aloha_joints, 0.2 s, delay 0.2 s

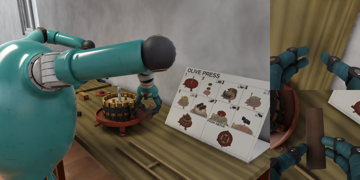R joints 90 84 -88 129 -100 51 -60, 424 -212 942, 30 25 -92, 62 -78 -1, 25, tips 0 -21 144, 12 20 146, -12 22 147. L joints 93 83 -86 118 -106 65 71, 497 303 975, 41 5 -91, 89 18 41, 20, tips 0 18 146, 12 -18 146, -12 -18 147. Torso joints 478. Base. Camera -212 -948 1338, 58 76 -30, 79 -61 -3
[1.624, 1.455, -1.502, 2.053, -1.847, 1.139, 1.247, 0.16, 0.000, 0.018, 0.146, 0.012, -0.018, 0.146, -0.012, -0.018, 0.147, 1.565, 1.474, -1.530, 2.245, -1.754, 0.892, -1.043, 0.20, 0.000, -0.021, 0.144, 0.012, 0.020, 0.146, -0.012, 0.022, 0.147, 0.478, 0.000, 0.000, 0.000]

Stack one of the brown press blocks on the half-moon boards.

[1.623, 1.455, -1.503, 2.052, -1.847, 1.138, 1.246, 0.16, 0.000, 0.018, 0.146, 0.012, -0.018, 0.146, -0.012, -0.018, 0.147, 1.763, 1.273, -1.431, 2.353, -1.760, 1.208, -0.391, 0.08, 0.000, 0.008, 0.129, 0.012, -0.003, 0.136, -0.012, -0.006, 0.134, 0.478, 0.000, 0.000, 0.000]
